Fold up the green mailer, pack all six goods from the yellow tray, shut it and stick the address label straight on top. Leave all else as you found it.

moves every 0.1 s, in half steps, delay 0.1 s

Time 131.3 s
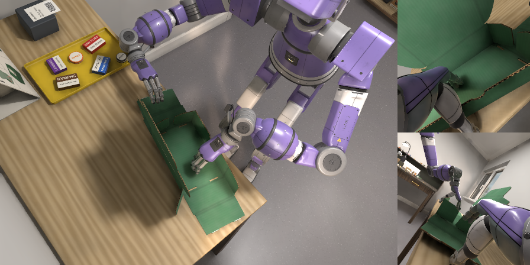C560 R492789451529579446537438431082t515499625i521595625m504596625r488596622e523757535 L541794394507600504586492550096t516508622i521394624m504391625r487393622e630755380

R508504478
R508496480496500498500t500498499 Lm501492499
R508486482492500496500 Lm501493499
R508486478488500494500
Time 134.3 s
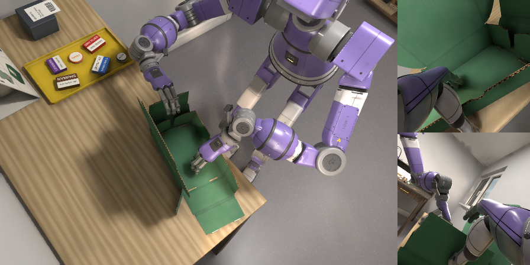C560 R507766424532575442536434434084t515497624i521596625m504596625r487596622e519757527 L541794394507600504586492550096t516508622i521394624m504392625r487393622e630755380

R528488442 Lm501501502
R520494456500502500500 Lm501502502
R510498478
hold
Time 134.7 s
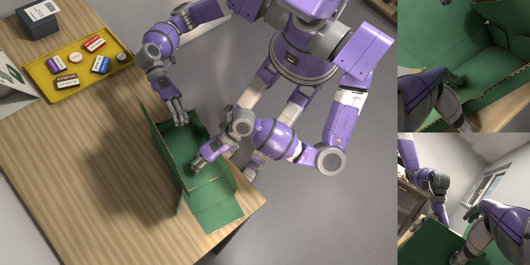C560 R513763413531577444536436432083t515498624i521596625m504596625r487596622e515757520 L541794394507600504586492550096t516508622i521394624m504393625r487393622e630755380

Rt499502501
Lm501502502
R498502498
Lm501503502
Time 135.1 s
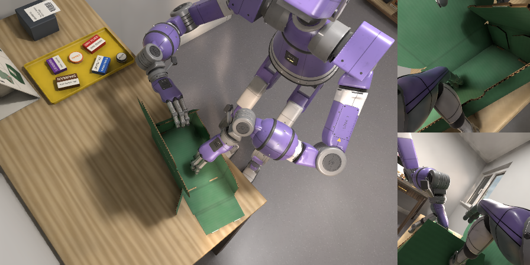C560 R513762413530577444536436432083t515498625i521596625m504596625r487596622e515757520 L541794394507600504586492550096t516508622i521394624m504393625r487393622e630755380

hold
R498502498t500502500
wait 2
R496502502t500501500i500498501m500499501
R482498526498500500500t500505499i500492500m500493500r500494500
R468494554496500498500t500510499i500487500m500488500r500489500 Lm501504502
